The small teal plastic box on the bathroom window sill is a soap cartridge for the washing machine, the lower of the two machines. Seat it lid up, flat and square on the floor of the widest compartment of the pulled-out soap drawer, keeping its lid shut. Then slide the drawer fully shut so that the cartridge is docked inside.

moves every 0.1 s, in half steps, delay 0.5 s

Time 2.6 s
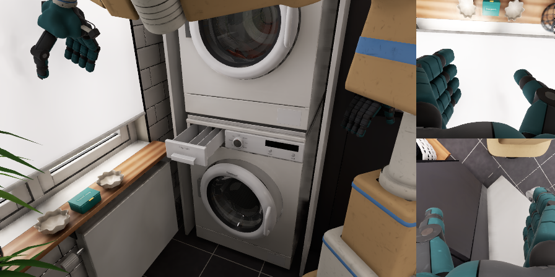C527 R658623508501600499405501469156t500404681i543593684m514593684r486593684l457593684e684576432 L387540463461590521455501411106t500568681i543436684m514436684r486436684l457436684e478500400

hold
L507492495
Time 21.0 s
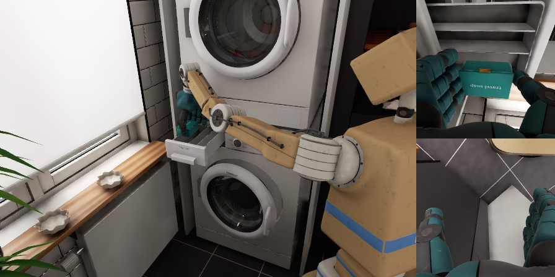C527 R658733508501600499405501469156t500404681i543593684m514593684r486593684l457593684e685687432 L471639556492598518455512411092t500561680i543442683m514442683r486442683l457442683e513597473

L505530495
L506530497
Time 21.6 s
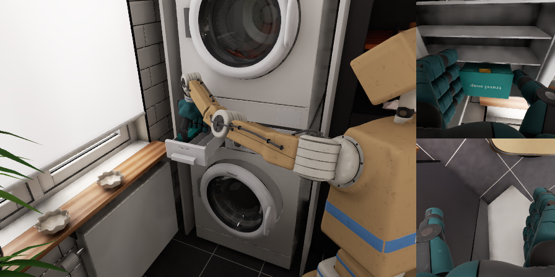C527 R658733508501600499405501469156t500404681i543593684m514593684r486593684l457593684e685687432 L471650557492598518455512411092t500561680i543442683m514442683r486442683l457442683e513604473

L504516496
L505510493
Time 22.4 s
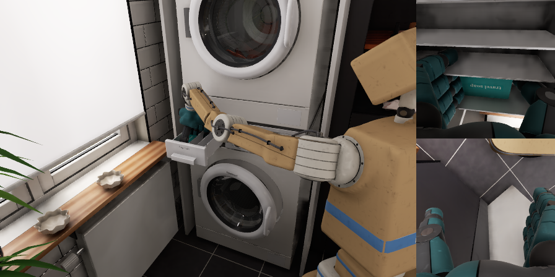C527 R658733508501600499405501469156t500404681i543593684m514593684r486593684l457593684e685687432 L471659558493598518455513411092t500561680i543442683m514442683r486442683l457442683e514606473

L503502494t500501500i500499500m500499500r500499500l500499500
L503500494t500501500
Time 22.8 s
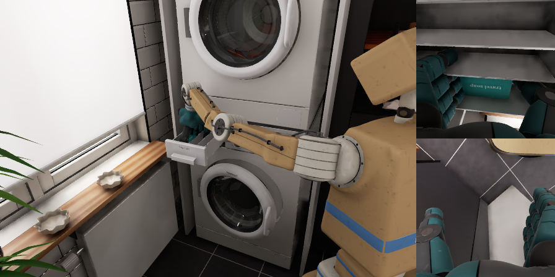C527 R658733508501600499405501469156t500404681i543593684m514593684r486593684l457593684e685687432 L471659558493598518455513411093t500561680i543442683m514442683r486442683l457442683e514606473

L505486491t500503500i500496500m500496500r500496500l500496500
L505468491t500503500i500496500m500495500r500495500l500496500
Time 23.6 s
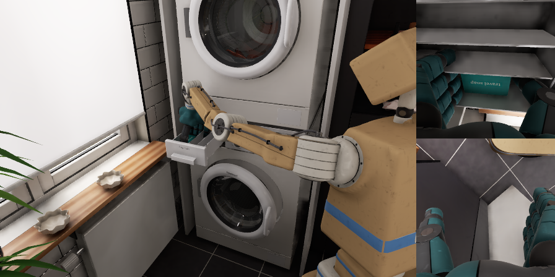C527 R658733508501600499405501469156t500404681i543593684m514593684r486593684l457593684e685687432 L471654557492598517455512411102t500565680i543437684m514437684r486437684l457437684e514605473

L472476413505500489500
L466492399505500487500
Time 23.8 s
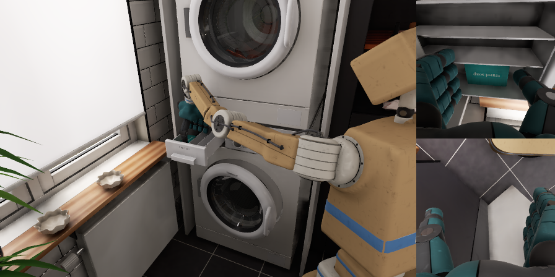C527 R658733508501600499405501469156t500404681i543593684m514593684r486593684l457593684e685687432 L471647557492598517456512411103t500566680i543437684m514437684r486437684l457437684e513601473

L464498399506500485500
L464504399506500485500
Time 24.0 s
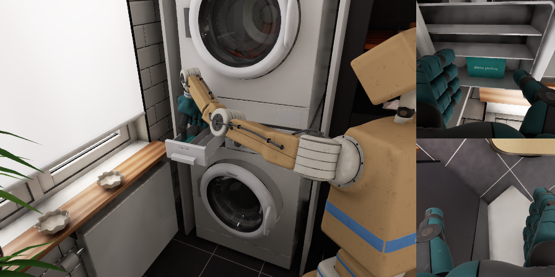C527 R658733508501600499405501469156t500404681i543593684m514593684r486593684l457593684e685687432 L470640553493598518455513411103t500566680i543437684m514437684r486437684l457437684e510602471

L466510399504500485500
L469522405506502485500
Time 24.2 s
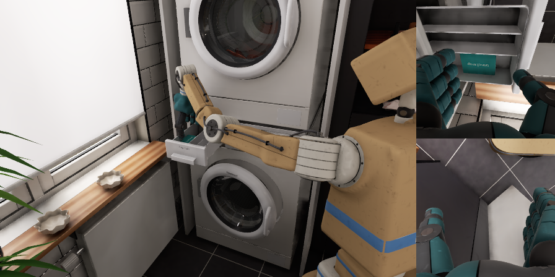C527 R658733508501600499405501469156t500404681i543593684m514593684r486593684l457593684e685687432 L467637544496598520456517412102t500566680i543437684m514437684r486437684l457437684e502608464

L469538411507502487500
L476558428507500489500
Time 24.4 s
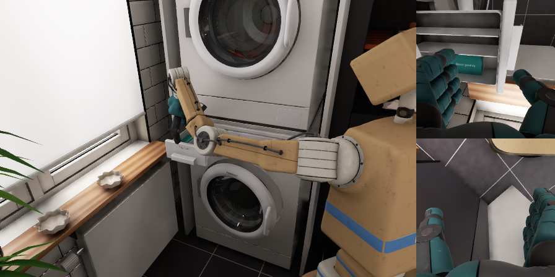C527 R658733508501600499405501469156t500404681i543593684m514593684r486593684l457593684e685687432 L463637533501597523456521413102t500566680i543437684m514437684r486437684l457437684e495613454

L482572448507500489500
L491572471507500491500
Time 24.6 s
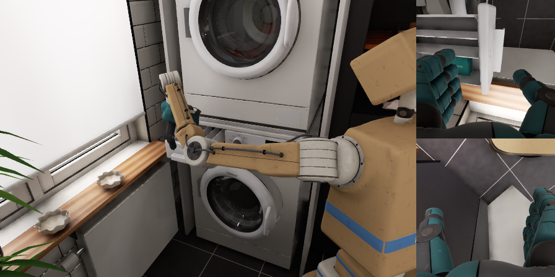C527 R658733508501600499405501469156t500404681i543593684m514593684r486593684l457593684e685687432 L460638523505597525457525413102t500566680i543437684m514437684r486437684l457437684e487616442

L498560486
L504532496502500500500
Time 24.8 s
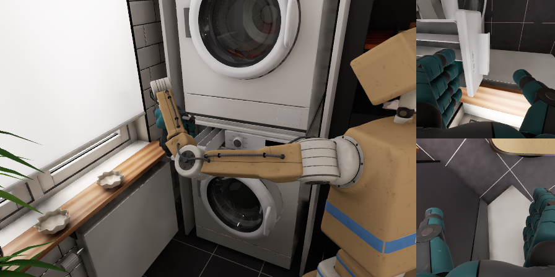C527 R658733508501600499405501469156t500404681i543593684m514593684r486593684l457593684e685687433 L457642514510596528457529415102t500566680i543437684m514437684r486437684l457437684e482618430

hold
L502494498
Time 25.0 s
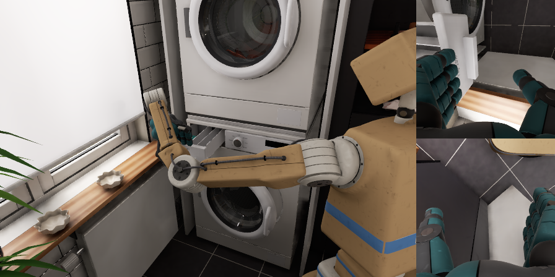C527 R658733508501600499405501469156t500404681i543593684m514593684r486593684l457593684e685687433 L455650508513594530458533416102t500566680i543437684m514437684r486437684l457437684e480621420

hold
L502498500
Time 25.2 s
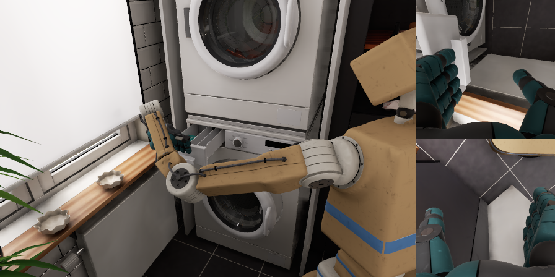C527 R658733508501600499405501469156t500404681i543593684m514593684r486593684l457593684e685687433 L454658506515593532459535416102t500566680i543438684m514438684r486438684l457438684e480624416

L510498513502500498500
L515498526504500498500
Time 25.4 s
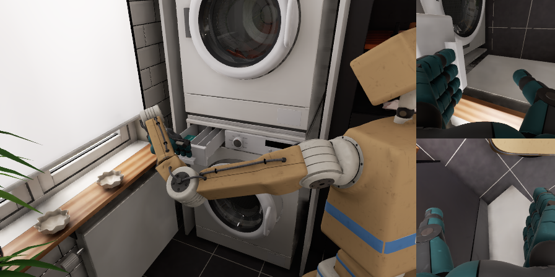C527 R658733508501600499405501469156t500404681i543593684m514593684r486593684l457593684e685687433 L454659507515593532458536416102t500566680i543438684m514438684r486438684l457438684e480625416

L520498532
L522498534504498500500
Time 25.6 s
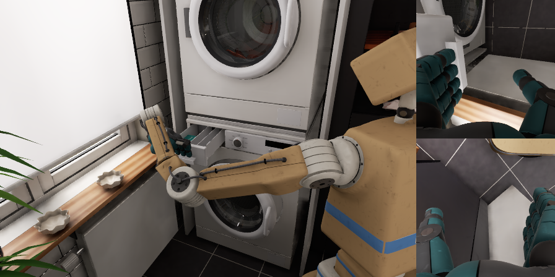C527 R658733508501600499405501469156t500404681i543593684m514593684r486593684l457593684e685687433 L454659506515593532458536416102t500566680i543438684m514438684r486438684l457438684e480625416

L523498540506498497500
L526498547506500497500
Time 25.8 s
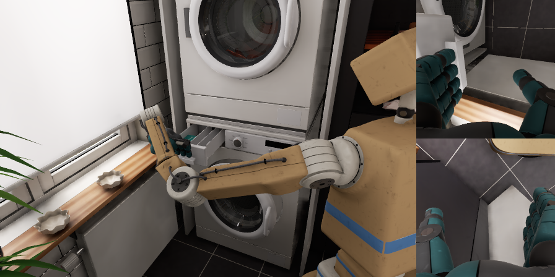C527 R658733508501600499405501469156t500404681i543593684m514593684r486593684l457593684e685687433 L455659508516593533459536417102t500566680i543438684m514438684r486438684l457438684e480625417

L531498557506500497500
L536500564508500497500
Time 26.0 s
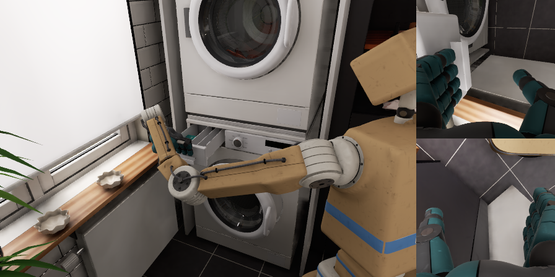C527 R658733508501600499405501469156t500404681i543593684m514593684r486593684l457593684e685687433 L457660511517593534459538417102t500566680i543438684m514438684r486438684l457438684e481626420

L538500570508500497500
L540500570508500497500
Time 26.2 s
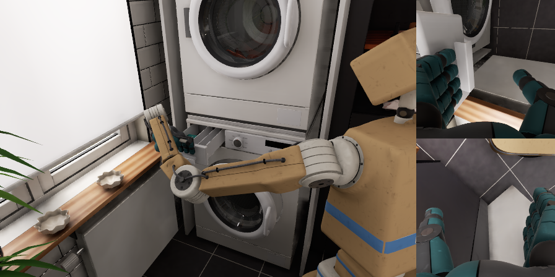C527 R658733508501600500405501469156t500404681i543593684m514593684r486593684l457593684e685687433 L459660516517592536460540417102t500566680i543438684m514438684r486438684l457438684e483627423

L540498570508500497500i500499500
L538498568508498499500
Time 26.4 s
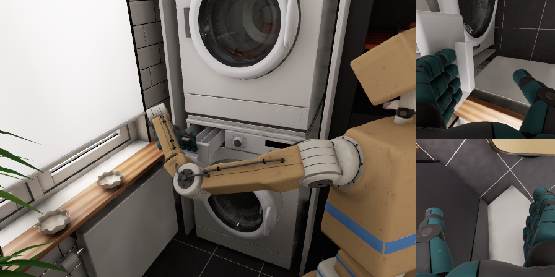C527 R658733508501600500405501469156t500404681i543593684m514593684r486593684l457593684e685687433 L461660522519591537460542418102t500566680i543438684m514438684r486438684l457438684e485628428

L533498561
L530498553504500500500
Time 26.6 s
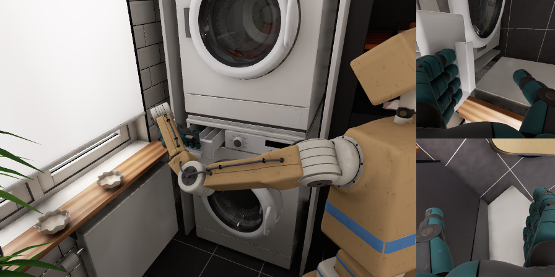C527 R658733508501600499405501469156t500404681i543593684m514593684r486593684l457593684e685687433 L465661530520590540461544420102t500566680i543438684m514438684r486438684l457438684e488629434

L527496543
L522496536
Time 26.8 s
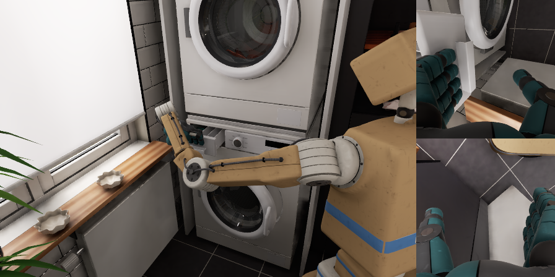C527 R658733508501600499405501469156t500404681i543593684m514593684r486593684l457593684e685687433 L469661538522588542461547421102t500566680i543438684m514438684r486438684l457438684e491629441

L520494530
L517496526
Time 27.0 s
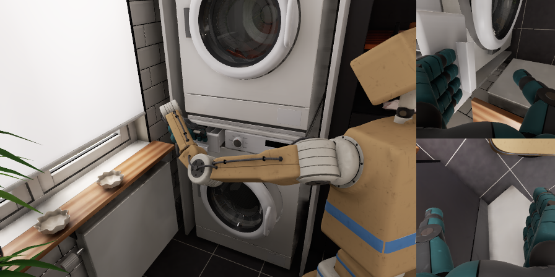C527 R658733508501600499405501469156t500404681i543593684m514593684r486593684l457593684e685687432 L473661545521587544462549421102t500566680i543438684m514438684r486438684l457438684e495629446

L515496522
L514496520
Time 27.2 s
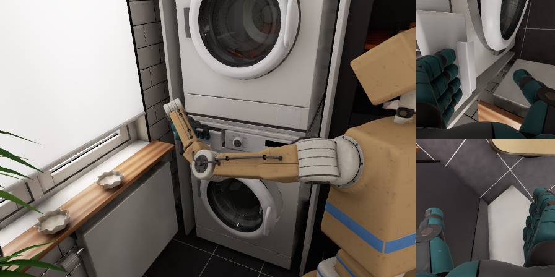C527 R658733508501600499405501469156t500404681i543593684m514593684r486593684l457593684e685687432 L475661550522587544462550422102t500566680i543438684m514438684r486438684l457438684e497628451

L514494520i500498500
L514496520
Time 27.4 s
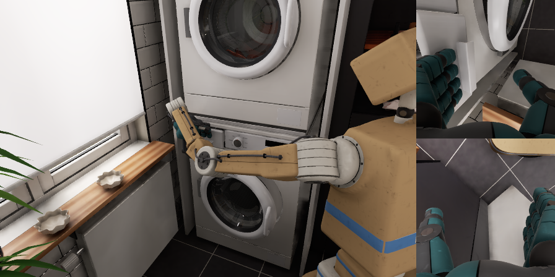C527 R658733508501600499405501469156t500404681i543593684m514593684r486593684l457593684e685687432 L477661554522587544462550422102t500566680i543438684m514438684r486438684l457438684e500626454

L514498518i500494500m500496500r500496500
Lm500494500r500494500l500495500
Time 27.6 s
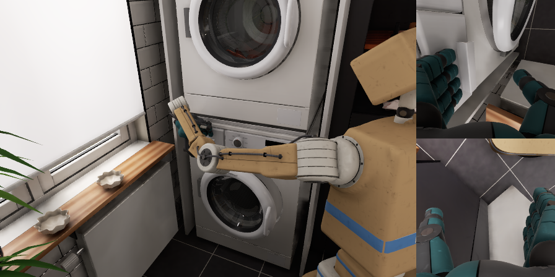C527 R658733508501600499405501469156t500404681i543593684m514593684r486593684l457593684e685687432 L478662556522587544462550422101t500566680i543439684m514439684r486439684l457439684e501625456

Li500491500m500492500r500493500l500493500
L514498514i500490499m500491500r500492500l500492500
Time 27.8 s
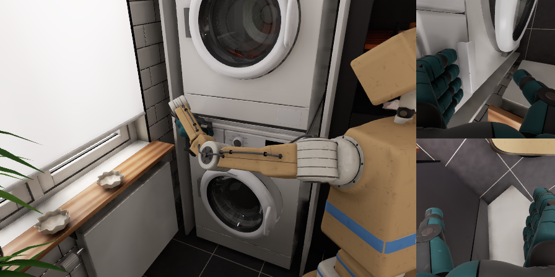C527 R658733508501600500405501469156t500404681i543593684m514593684r486593684l457593684e685687432 L479661557523587544461550422098t500566680i543441684m514441684r486441684l457441684e502624458

L511498511i500489499m500490499r500490499l500491499
L501498490t500506500i500481499m500483499r500483499l500483499
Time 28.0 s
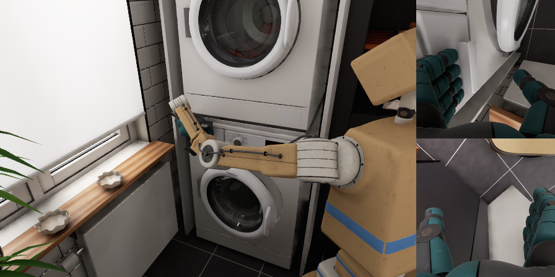C527 R658733508501600500405501469156t500404681i543593684m514593684r486593684l457593684e685687433 L479661558523586545461550423097t500566680i543443684m514443684r486443684l457443684e502624458

L488496465t500511500i500476498m500478498r500478498l500478498
L475488441i500476498m500477498r500478498l500480499
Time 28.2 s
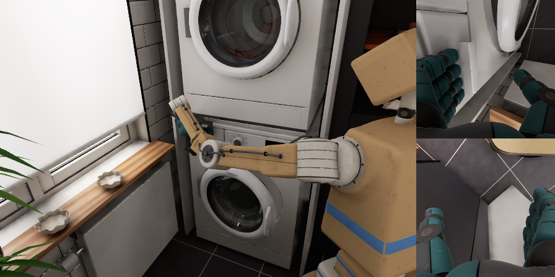C527 R658733508501600500405501469156t500404681i543593684m514593684r486593684l457593684e685687433 L479661558523586545461551423097t500566680i543443684m514443684r486443684l457443684e502624458

L465482424i500482497m500486499r500490499l500494500
L458486414500498500500i500500501m500501501r500502501l500503501
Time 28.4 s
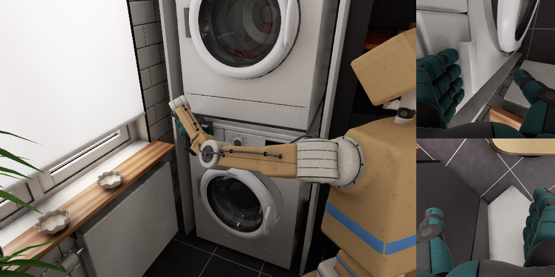C527 R658733508501600500405501469156t500404681i543593684m514593684r486593684l457593684e685687433 L479661558523586545461551423097t500566680i543442684m514442684r486442684l457442684e502624458

L458486416i500506501m500507501r500507501l500507501
L463484424i500507501l500507501
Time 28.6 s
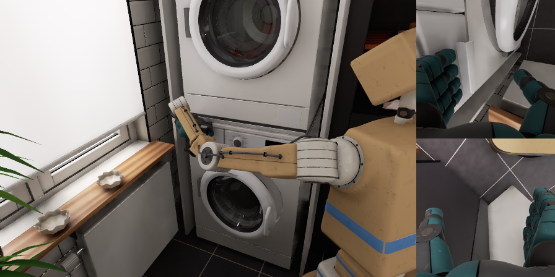C527 R658733508501600499405501470156t500404681i543593684m514593684r486593684l457593684e685687433 L478662555523586545461550423113t500570680i543430683m514430683r486430683l457430683e500626455

R504498500 L475484441
L488490465
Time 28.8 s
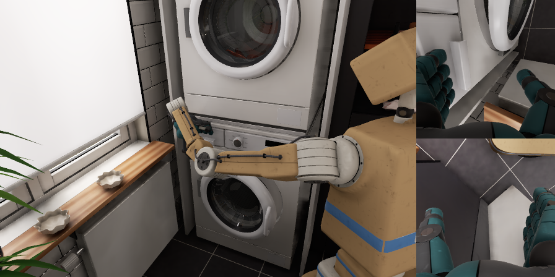C527 R658733508501600499405501470156t500404681i543593684m514593684r486593684l457593684e685687432 L474660548522587545461550422130t500575680i543419682m514419682r486419682l457419682e496629448

L497494488
hold
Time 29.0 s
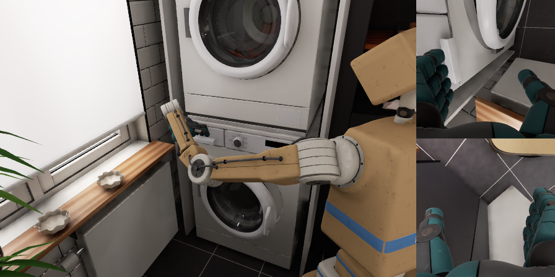C527 R658733508501600499405501469156t500404681i543593684m514593684r486593684l457593684e685687432 L470659539521586546462550423127t500576680i543422683m514422683r486422683l457422683e491630439

hold
hold
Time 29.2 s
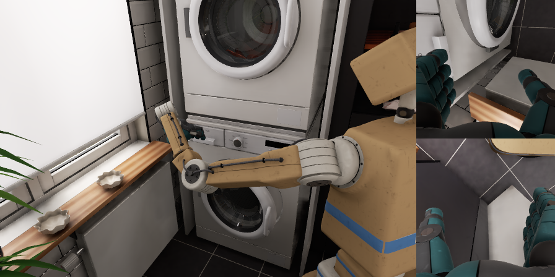C527 R658733508501600499405501469156t500404681i543593684m514593684r486593684l457593684e685687432 L467658532521586546462550423125t500576680i543425683m514425683r486425683l457425683e487629433

hold
L504496498
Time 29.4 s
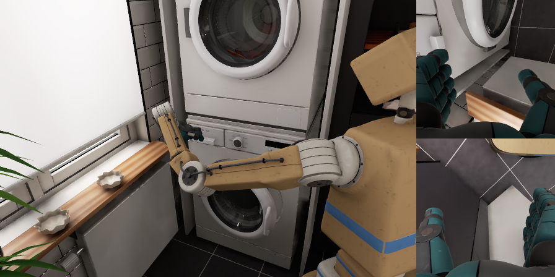C527 R658733508501600499405501469156t500404681i543593684m514593684r486593684l457593684e685687432 L466658531522586545462550423124t500576680i543426683m514426683r486426683l457426683e487629432

hold
L502496498
